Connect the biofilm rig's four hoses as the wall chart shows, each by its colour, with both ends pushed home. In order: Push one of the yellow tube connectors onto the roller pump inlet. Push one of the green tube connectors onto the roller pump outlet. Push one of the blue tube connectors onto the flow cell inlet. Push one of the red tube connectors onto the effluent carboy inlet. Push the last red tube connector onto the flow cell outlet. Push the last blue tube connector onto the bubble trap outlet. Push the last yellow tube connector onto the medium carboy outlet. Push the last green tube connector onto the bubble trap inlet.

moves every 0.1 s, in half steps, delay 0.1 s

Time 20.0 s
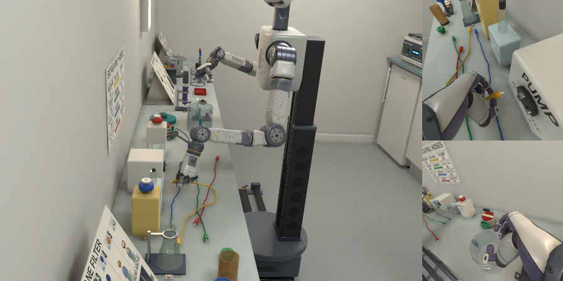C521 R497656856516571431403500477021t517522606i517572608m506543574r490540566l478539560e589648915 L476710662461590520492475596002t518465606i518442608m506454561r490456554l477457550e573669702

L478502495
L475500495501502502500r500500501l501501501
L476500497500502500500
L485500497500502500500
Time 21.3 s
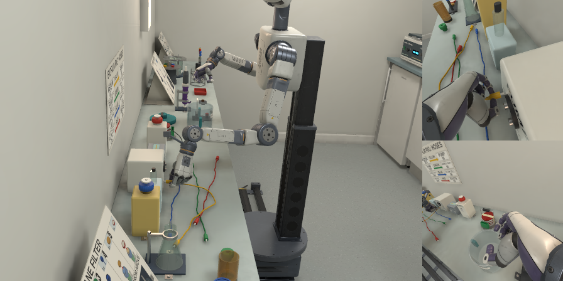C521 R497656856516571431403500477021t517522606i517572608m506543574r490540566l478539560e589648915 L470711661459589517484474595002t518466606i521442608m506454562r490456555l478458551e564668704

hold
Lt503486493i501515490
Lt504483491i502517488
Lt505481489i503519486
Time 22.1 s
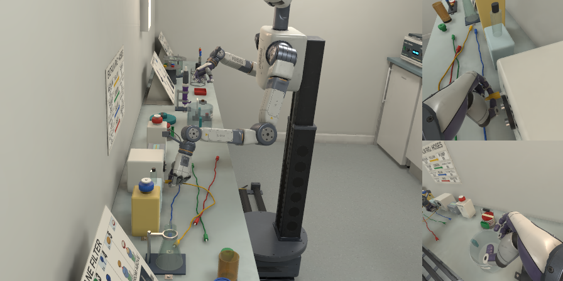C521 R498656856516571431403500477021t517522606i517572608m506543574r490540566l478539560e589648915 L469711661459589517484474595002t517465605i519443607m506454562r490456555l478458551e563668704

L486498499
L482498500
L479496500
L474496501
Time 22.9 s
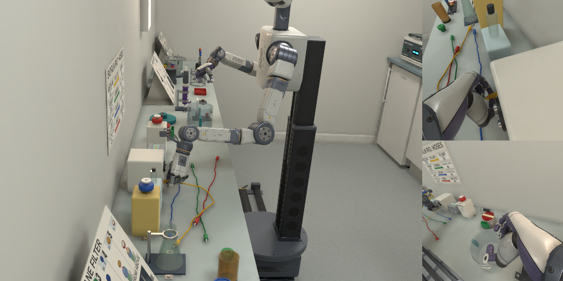C521 R498655856516571431403500477021t517522606i517572608m506543574r490540566l478539560e589648915 L466711661459590517483474595001t516464605i518442607m506454562r490456555l478458551e560667705

L494498502500500500500e501496492
L504498502
L504500502
hold
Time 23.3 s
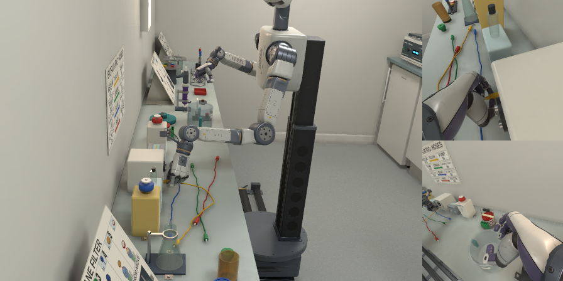C521 R497656856516571431403500477021t517522606i517572608m506543574r490540566l478539560e589648915 L466711661459589517483474595001t516465605i518442607m506454562r490456555l478458551e561667704

hold
hold
Lt503481488i504519488
L500496500t501493497i501507497
L507484499500506500500t500501500i500499500
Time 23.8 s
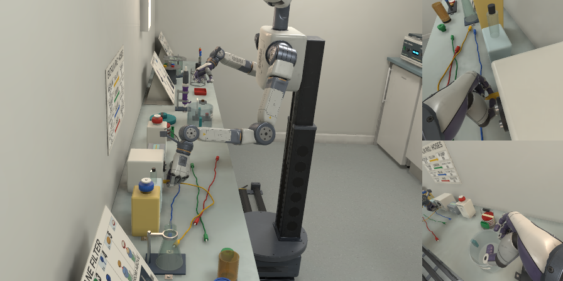C521 R497656856516571431403500477021t517522606i517572608m506543574r490540566l478539560e589648915 L467711661459590517483474595001t516465605i518442607m506454562r490456555l478458551e561667704

L514470498498514501500t500503500i500498500
L521460500496530501500t500505500i500497499
L523456509491546502500t500513501i499487499m500501505r500502504l500502504
L526462518491556502500t500511502i498488500m500501506r500503506l500501503
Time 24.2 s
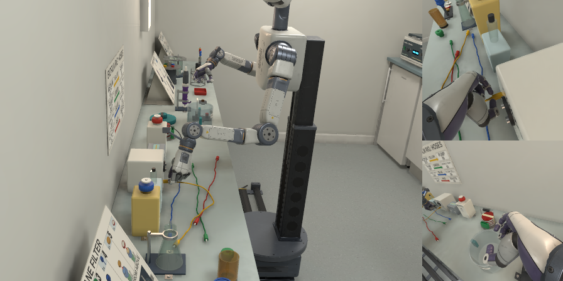C521 R497656856516571431403500477021t517522606i517572608m506543574r490540566l478539560e589648915 L469706661461590520494475597005t516467606i518440608m506454562r490456555l478458551e566667701

L525472529491558502500m500502508r500504505l501502506
L521482537491560505500t500502500m500501507r500501505l501500503
L520490541491560505500r500500504l500500503
L519492544492560507500m500500504l500500502e554472462
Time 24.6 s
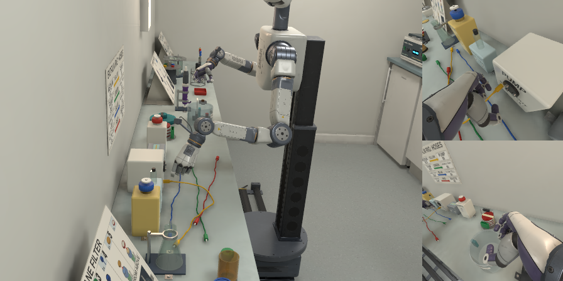C521 R497656856516571431403500477021t517522606i517572608m506543574r490540566l478539560e589648915 L474699667469591528534482592021t516478607i517428608m506457570r490460562l478460556e579664694

L518494545494560505500r500500502
L518498545495560507500r500500502
L517498544497560508500l500500501
L519500544497560508500
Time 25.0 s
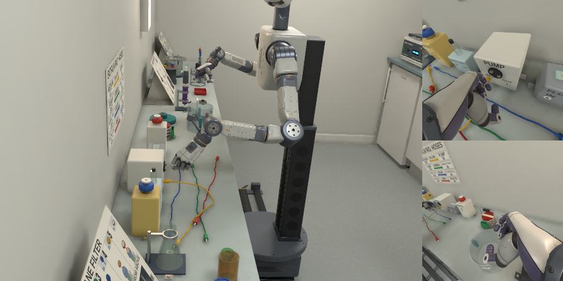C521 R497656856516571431403500477021t517522606i517572608m506543574r490540566l478539560e589648914 L478698676479591535570489570021t516478607i517428608m506457574r490460565l478460558e589658686

L518498545495560510500
L519500547498560510500l501501501
L520502551501556510500
L531508573501542507500
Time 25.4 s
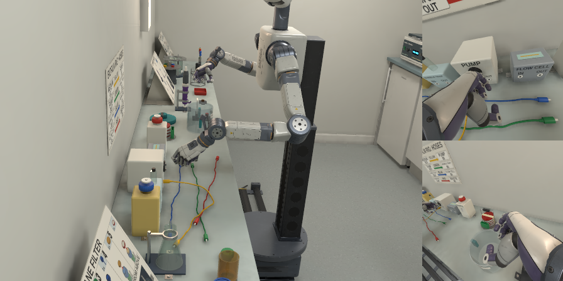C521 R497656856516571431403500477021t517522606i517572608m506543574r490540566l478539560e589648914 L483698686490592539594496534021t516478607i517428608m506457574r490460566l478460559e593650678

L541518597501528504500
L542532607500514503500
L532544596
L516548568
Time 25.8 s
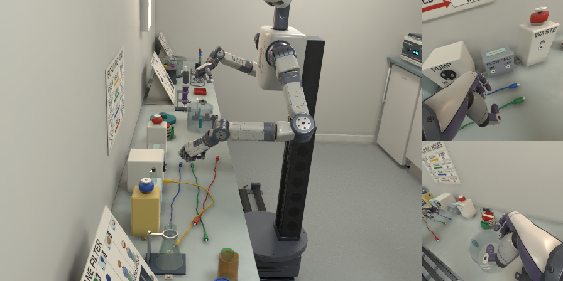C521 R497656856516571431403500477021t517522606i517572608m506543574r490540566l478539560e589648914 L490701704495591540599500512021t516478607i517428608m506457574r490460566l479461560e599651680

L502540536
L496524514
hold
hold
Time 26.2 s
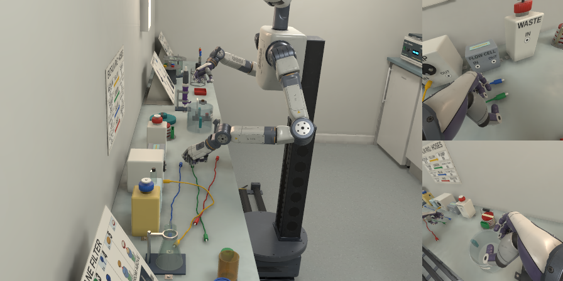C521 R497656856516571431403500477021t517522606i517572608m506543574r490540566l478539560e589648914 L492710714495591540599500512021t516478607i517428608m506457574r490460566l479461560e600656686

hold
L496506501t501495500i501505500
L491516505
L489528509i501505500
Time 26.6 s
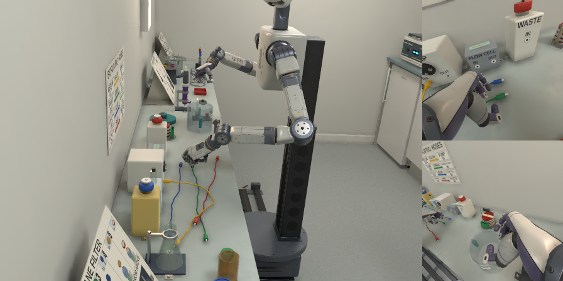C521 R497656856516571431403500477021t517522606i517572608m506543574r490540566l478539560e589648914 L492710714495591540599500512020t517477607i517428608m506457574r490460566l479461560e600657686

L489536509i500505500
L494536511i500505500
L497528508t499503500i500505500
L500518506i501505500
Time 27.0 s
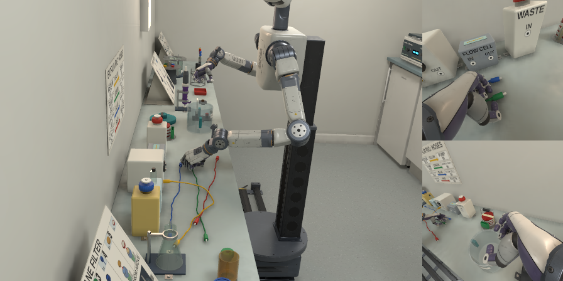C521 R497656856516571431403500477021t517522606i517572608m506543574r490540566l478539560e589648914 L490717716495591541599500512012t517473607i517435608m506457574r490460566l479461560e597659689

L500510503t500503500i501505500
Lt500502500i501505500
Li500505500
Li500505500
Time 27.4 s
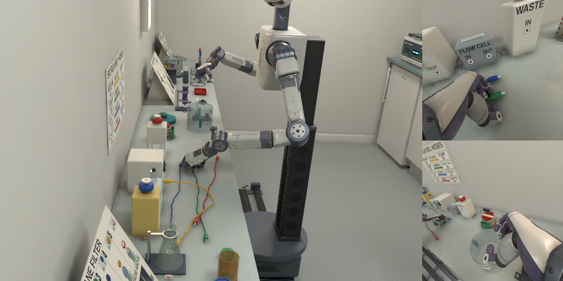C521 R498656856516571431403500477021t517522606i517572608m506543574r490540566l478539560e589648914 L490719717495591540599501512011t517475605i519441608m506457574r490460566l479461560e597660690

Li500505500
L503506503502500499500i501505500
Lt500500501i500501500
L503506500t501489498i502509495m500500499r500500498l500500499
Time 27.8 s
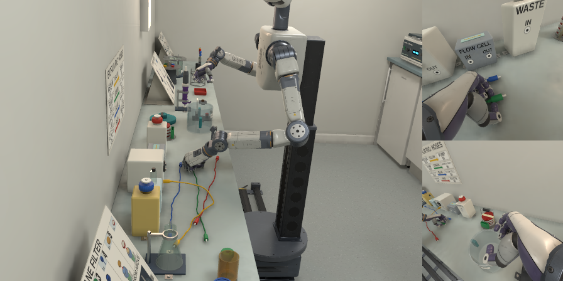C521 R497656856516571431403500477021t517522606i517572608m506543574r490540566l478539560e589648914 L489719717495591540599500512009t517475605i519446608m506457574r490460566l479461560e597660690

Lt502479493i504517487m500500497r500500497l500500497
Lt503472488i505522481l501500497
Lt502475487m500500497r500500497
Lt502474485i506526478m500500497r500500497l501499497
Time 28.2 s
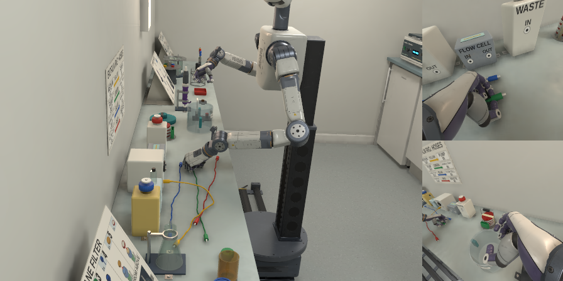C521 R498656856516571431403500477021t517522606i517572608m506543574r490540566l478539560e589648914 L490719717495591541599500512003t518470606i519447607m506457572r490460564l479461557e597660690

L500506500i506526478m500500497
Lt502476484m500500497r500500497
L500500500m500500497r500500497l500500498
L501490502
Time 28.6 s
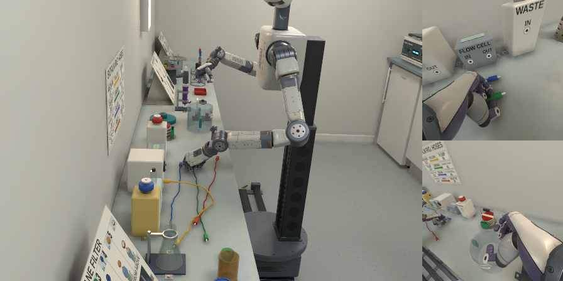C521 R498656856516571431403500477021t517522606i517572608m506543574r490540566l478539560e589648914 L490718717495591541599500512001t518467607i519445608m506457568r490460561l479460554e597660690

L511478501t502478484m500500497r500499497l500500498
L524468500t502483488i506526481m500500497l500499498
L527484501t501487490i505523484r500499497l500499498
L520512501t500491494i504520487m500500497l500499498
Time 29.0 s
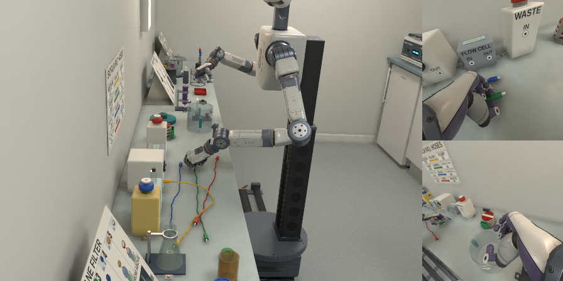C521 R497656856516571431403500477021t517522606i517572608m506543574r490540566l478539560e589648914 L492715717495591541599500512001t518466607i519444609m506456565r490459557l479460552e600659689

L508524501t500493494i504519487m500499498r500499499l500499499
L503518500r499498499
L500508500
hold
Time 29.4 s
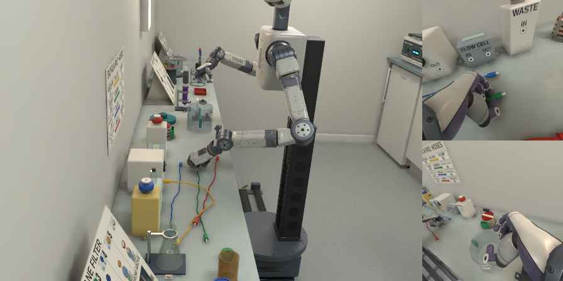C521 R497656856516571431403500477021t517522606i517572608m506543574r490540566l478539560e589648914 L495717717495591541599500512002t518467607i519444610m506456562r490458556l478458550e602658689

hold
hold
Lt500493496i503517489
Lt500497498i502508496
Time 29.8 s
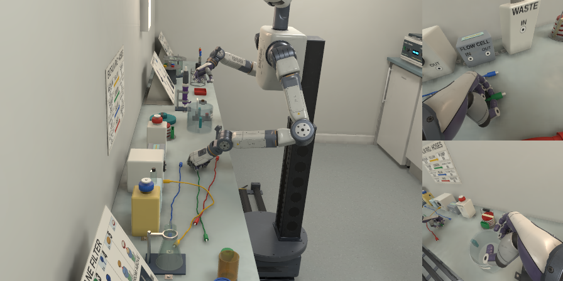C521 R497656856516571431403500477021t517522606i517572608m506543574r490540566l478539560e589648914 L495718718495591541599500512002t518467607i519444610m506456562r490457555l478458550e602658689

Lt500501500i499500500
Lt500503500i499498500
Lt500505501i499496499
Lt499510501i499488498m500501504r500500503l500500502
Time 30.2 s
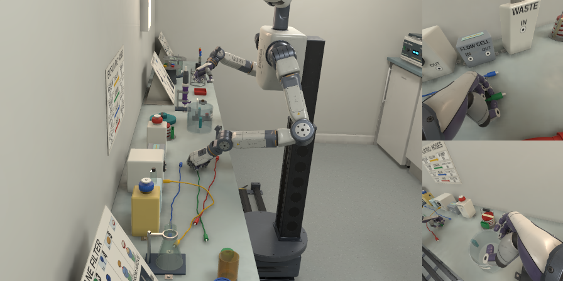C521 R497656856516571431403500477021t517522606i517572608m506543574r490540566l478539560e589648914 L495718718495591541599500512006t518470607i518442610m506456562r490457555l478458550e601658689

Lt499509500i499488497m500502507r500501503l500501503
Lt500502498i499493498m500501509r500502507l501502506
Lt500496498r500501504l500501503
Li500502500m500499505r501503504l501501505
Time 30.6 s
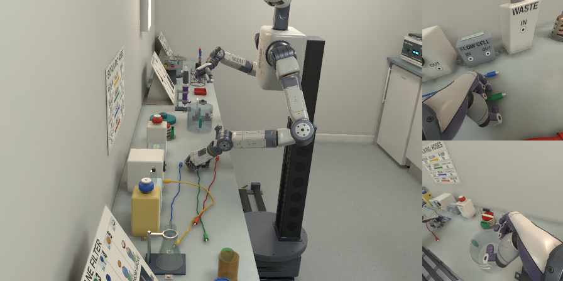C521 R497656856516571431403500477021t517522606i517572608m506543574r490540566l478539560e589648914 L495718718495591541599500512018t517477607i517431607m506457570r490459560l478460555e601658689

Lm500499503r500502503l501501504
Lr500501503l501501503
Lm500500501r500500502l500500502
Li500502500m500500501r500499502l500500501
L501504502500506500500t500496500i500505500
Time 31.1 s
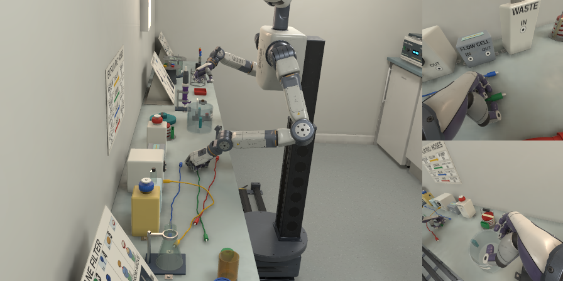C521 R497656856516571431403500477021t517522606i517572608m506543574r490540566l478539560e589648914 L495718718495591541599500512013t517473606i517433608m506456573r490461564l479461559e601658689

L503510503500512500500t501496500
L503510503500512500500t501496500i501505500
Lt500497500i500505500
Li501505500
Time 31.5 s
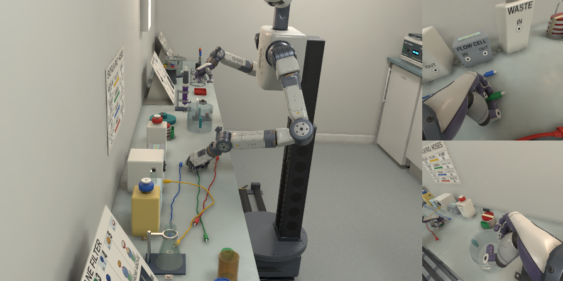C521 R497656856516571431403500477021t517522606i517572608m506543574r490540566l478539560e589648914 L495719718498591541600500506007t518470606i518438608m506456574r490460566l479461560e600657687

Lt499503500i500505500
Lt500501500i500501500
Lt501489495i502510494m500500498r500499498l500500498
L503506500t503477488i504518487m500500497r500500497l501500497
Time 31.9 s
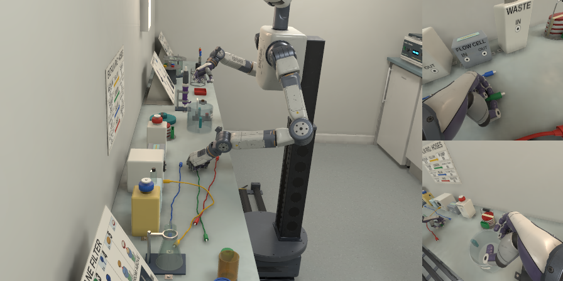C521 R497656856516571431403500477021t517522606i517572608m506543574r490540566l478539560e589648914 L495719718498591541600500505006t518470606i518442608m506456574r490460566l479461560e600657687

Lt503473484i505522483m500500497
Lt503476485i505521484m500500497r500500497l501499497
Lt503475485i505523484m500500497r500500497
Lm500500497l500500498
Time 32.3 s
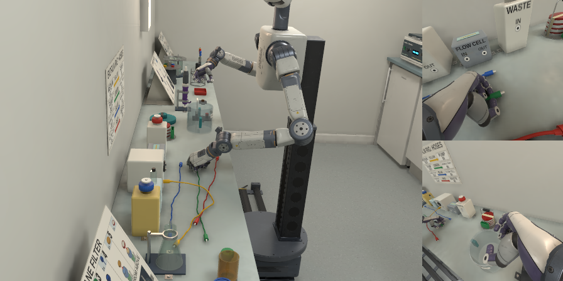C521 R497656856516571431403500477021t517522606i517572608m506543574r490540566l478539560e589648914 L495719718498591541600500505001t518466605i519443606m507456571r490460563l479461557e600657687

Lm500500497r500500497l500500498
Lt503476484m500500497l500500498
L502492499499498498500
L503478497499496498500m500500497r500499498l500499498
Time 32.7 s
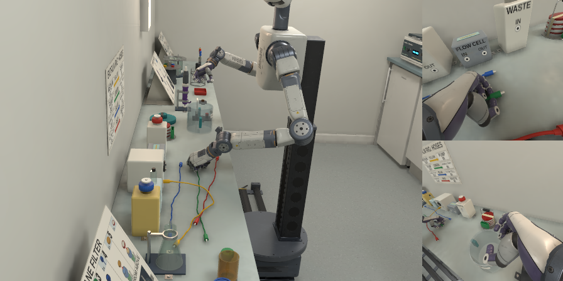C521 R497656856516571431403500477021t517522606i517572608m506543574r490540566l478539560e589648914 L495719718498591541600500505001t518465605i519443607m507456567r490460559l479460554e600657687

L501462492500482497500t503478486i505522485m500500497r500499498l500499498
L499452480502464496500t502482489i504519488r500499497l500499498
L495454470500452494500t501486492i503515491m500500497l500499498
L492462460500446494500t501489494i503513493m500499498r499499498
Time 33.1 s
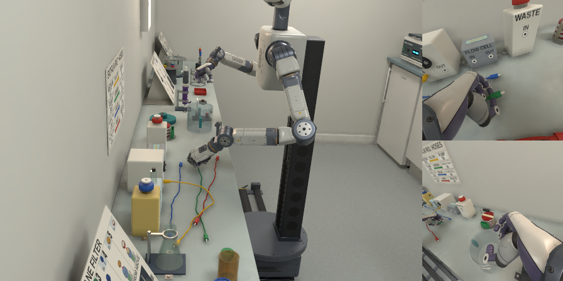C521 R497656856516571431403500477021t517522606i517572608m506543574r490540566l478539560e589648914 L495712716494591540598498518001t518465606i518442607m507456564r490459557l478459552e604658689

L489474454500444494500t501485492i503516491l500499499
L488482449502444493500t502482489i504518488m500499500r499498500
L485486449502444493500t503479487i505520486
L484490448502442493500t503477485i505522484l500500501
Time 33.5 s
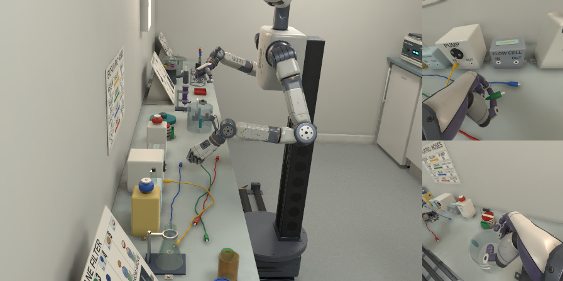C521 R497656856516571431403500477021t517522606i517572608m506543574r490540566l478539560e589648914 L493706706483591537584494554001t518465606i519442607m507455562r490458555l478458550e605665702

L484496448502442493500t504475483i506524482m500500501
L484500448503444495500
L484504451503446495500
L485506449505444496500t503478485i505522484
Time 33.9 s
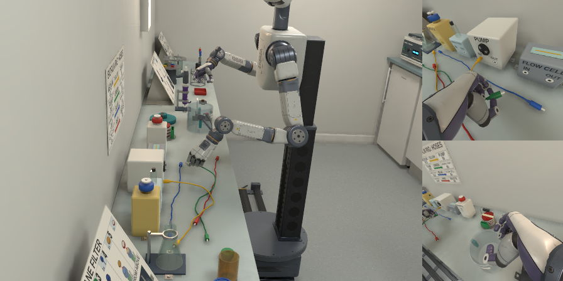C521 R497656856516571431403500477021t517522606i517572608m506543574r490540566l478539560e589648914 L490704695473591530554489583001t518465605i519443607m507455562r489457556l478458551e598672714

L481510450505444496500t503475483i506524482e443514525
L477514454503444497500t503478485i505522484l501500500e441508506
L465518459503448497500t503477485e437502491
L457522466504454499500t502481488i504519487m500499499r500499499l500500499e430498492
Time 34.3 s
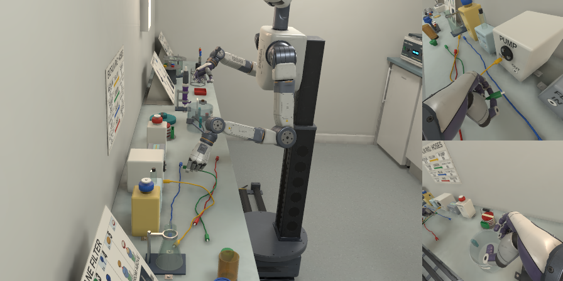C521 R497656856516571431403500477021t517522606i517572608m506543574r490540566l478539560e589648915 L485706684465591520516485597001t518465605i519443607m507455563r489457556l478458551e586675720

L457520474502468499500t501485492i503516491m500499498r500499498e437496494
L465516487502486499500t501489494i502512493
L478508495r500500499
Lm500501501r500500501
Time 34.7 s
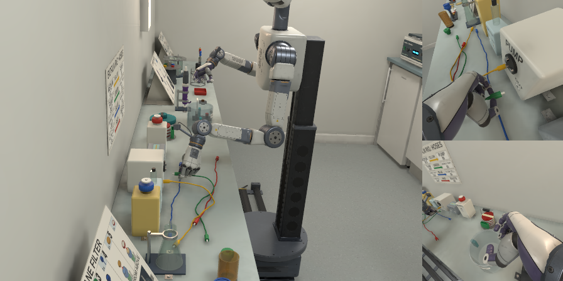C521 R497656856516571431403500477021t517522606i517572608m506543574r490540566l478539560e589648915 L477710679462591514493482598002t518465606i520442608m507454561r490456554l477458550e574675719

Ll501500501
hold
hold
hold
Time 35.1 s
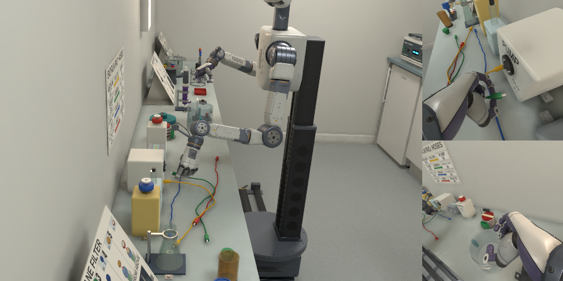C521 R497656856516571431403500477021t517522606i517572608m506543574r490540566l478539560e589648915 L476711679462591514493482598002t517466606i523443608m507455562r490456555l478458550e572675719

hold
Lt504488493
hold
L497502500500496500500
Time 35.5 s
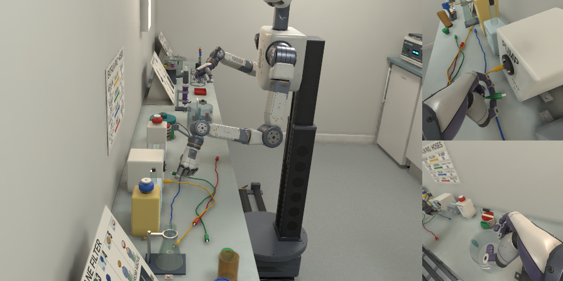C521 R497656856516571431403500477021t517522606i517572608m506543574r490540566l478539560e589648915 L476711679462591514493482598002t517466606i523443608m507455562r490456556l478458551e573675719

L494502500499490498500
L489500502500480497500e471496506
L481500503500466494500e456492498
L477500498499464496500e449490499
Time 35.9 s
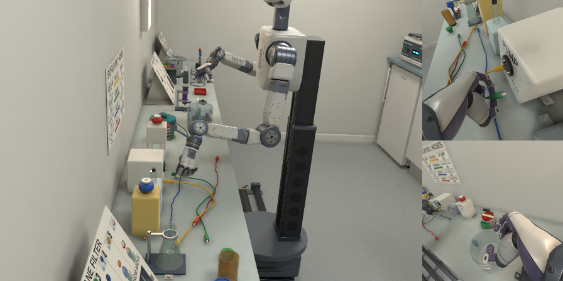C521 R497656856516571431403500477021t517522606i517572608m506543574r490540566l478539560e589648915 L475711679462592511485482597002t518466606i523443608m507455562r490456556l478458551e570675720

L479500497500478497500
L484500500
L493500501500498500500
hold
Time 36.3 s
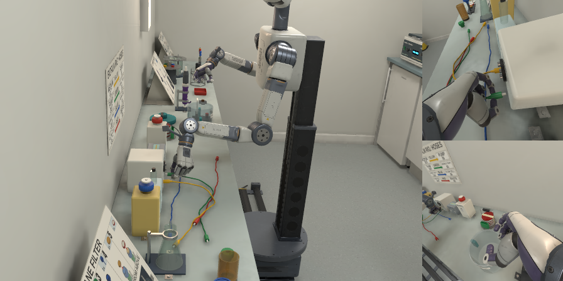C521 R497656856516571431403500477021t517522606i517572608m506543574r490540566l478539560e589648915 L470711678462593505469483593002t518466606i523443608m507455562r490456556l478458551e561673720

Lt504488493i498513492
hold
L499500498500504500500
L499500498500512503500t502488494i500512493
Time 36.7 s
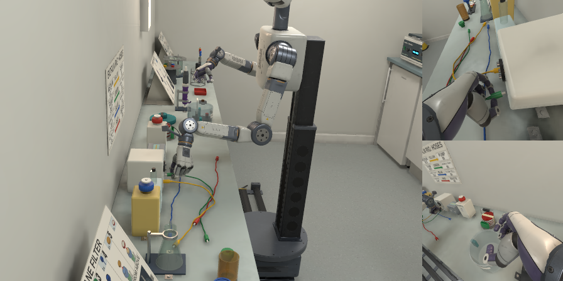C521 R497656856516571431403500477021t517522606i517572608m506543574r490540566l478539560e589648915 L470711678462593504468483593002t520466606i520443608m507455562r490456556l478458551e561673720

L499500498500514503500
L499500498
L492498499500504500500i496514491
L489500499
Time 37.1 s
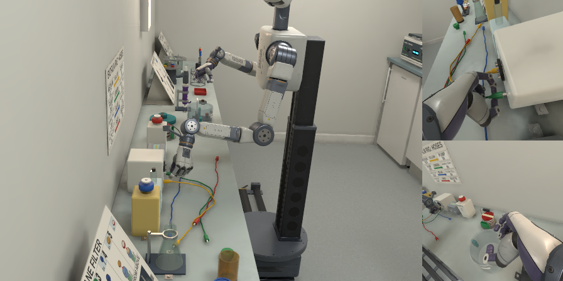C521 R497656856516571431403500477021t517522606i517572608m506543574r490540566l478539560e589648915 L470711678462592507475483595002t520466606i527444608m507455562r490456556l478458551e563673719

L489500499t504486492i497515490
Lt504483490i502515491m500500501r500501500
Lt505481489i504516490
Lt504478487i504519488
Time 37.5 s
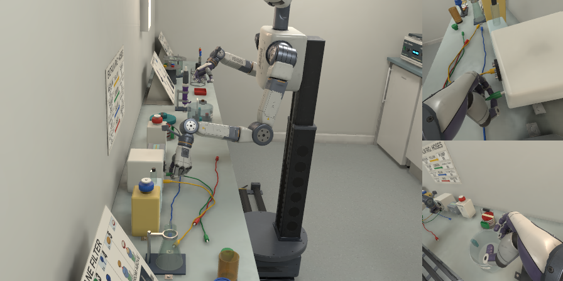C521 R498656857516571431403500477021t517522606i517572608m506543574r490540566l478539560e589648915 L469711678462592507476483596002t519466606i518443607m507455562r490456556l478458551e562673719

Lt505476485i505521485
Lt505474483i506523483
L499500498
L504500499
